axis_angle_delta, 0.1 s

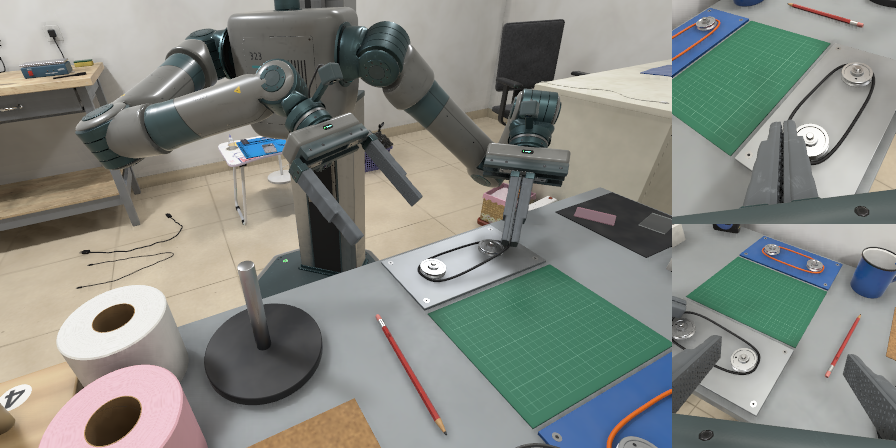R 505 360 117, 32 74 -58, 92 -40 0, 128. L 389 545 36, 80 -6 -59, -7 -100 0, 2. Camera 954 469 391, -78 -33 -53, -35 93 -5

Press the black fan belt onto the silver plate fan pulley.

right position: 0.0 -0.8 0.4; rotation: -0.97 0.25 -0.05 0.2
left position: -0.1 0.1 -0.3; rotation: 0.10 -0.95 -0.30 2.1; gripper: 0.0
